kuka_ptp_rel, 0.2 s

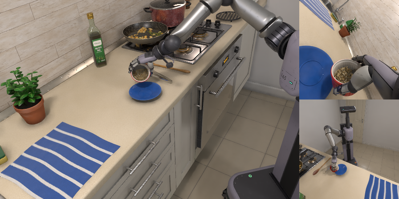R joints 138 36 13 93 54 26 -91, 631 -312 85, 26 -21 -94, 95 -13 29, 81, tips 13 -4 104, 18 94 101, 3 90 106, -11 88 103. Torso joints 755. Camera 743 708 695, -11 -79 -60, -98 19 -8

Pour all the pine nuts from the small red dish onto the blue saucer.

PTP_REL {A1 -0.30, A2 0.71, A3 0.71, A4 0.23, A5 -0.78, A6 0.71, A7 -1.38}
GRIP(68.3)
